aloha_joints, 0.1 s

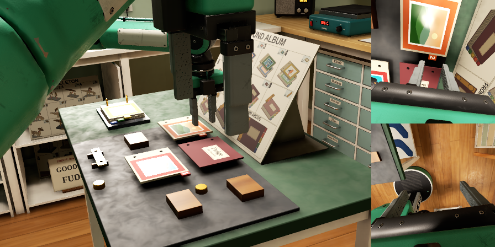R joints 170 50 -131 93 -44 115 -145, 411 -373 333, 0 0 -100, 0 -100 0, 110. L joints 122 30 -117 78 119 -87 -51, 670 205 75, 0 -1 -100, 100 -4 0, 36. Torso joints 372. Camera 234 -752 474, 35 86 -36, 92 -40 -6
[2.136, 0.526, -2.044, 1.369, 2.077, -1.514, -0.894, 0.33, 2.964, 0.881, -2.284, 1.618, -0.774, 2.014, -2.533, 1.00, 0.372]

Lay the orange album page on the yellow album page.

[2.127, 0.529, -2.045, 1.376, 2.070, -1.504, -0.889, 0.33, 2.964, 0.881, -2.284, 1.617, -0.774, 2.014, -2.533, 1.00, 0.372]
